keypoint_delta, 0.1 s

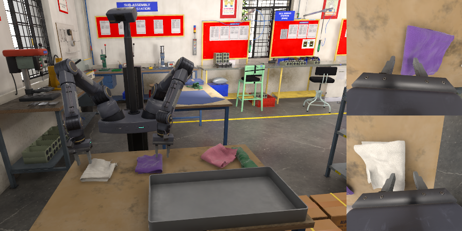R -489 601 1053, 9 100 1, -99 9 -7, 50. L -77 603 1115, -8 100 -1, -99 -9 -9, 50. Base. Camera 665, -1 32 95, 100 3 0

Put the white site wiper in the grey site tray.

R500502500 L500502500 B500500500
